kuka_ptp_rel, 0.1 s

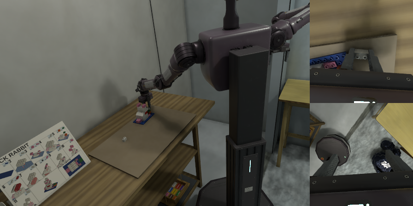R joints 1 113 -15 108 -70 18 108, 369 -491 299, 0 0 -100, 0 -100 0, 110. L joints 42 19 12 28 -18 -73 -154, 595 441 31, 0 0 -100, 52 -85 0, 30. Torso joints 856. Base. Camera -957 487 864, 89 -6 -46, -15 -98 -15

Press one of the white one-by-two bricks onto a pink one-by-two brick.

R: PTP_REL {A1 0.09, A2 0.02, A3 -0.07, A4 0.03, A5 0.00, A6 0.01, A7 0.00}
L: PTP_REL {A1 -0.61, A2 0.13, A3 0.21, A4 1.80, A5 -1.97, A6 -1.16, A7 1.82}
L: GRIP(20.5)
